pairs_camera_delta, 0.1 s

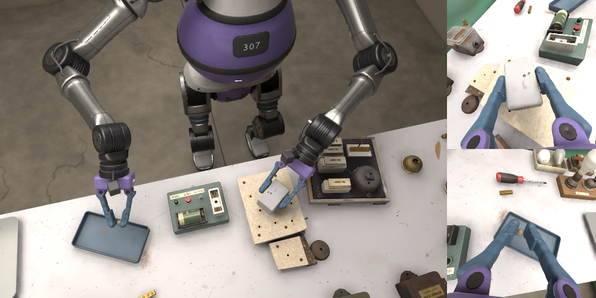R -260 178 846, 0 97 23, -100 0 -2, 11. L 134 123 905, -56 80 23, -74 -60 30, 48. Camera 957, 1 -46 -89

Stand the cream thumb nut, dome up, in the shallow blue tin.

R: position x=-30 y=+22 z=+23 rotation rx=-0.1 ry=+0.3 rz=+1.0 grip=-11 | L: position x=-1 y=+6 z=+8 rotation rx=-0.1 ry=+0.1 rz=-0.1 grip=-10
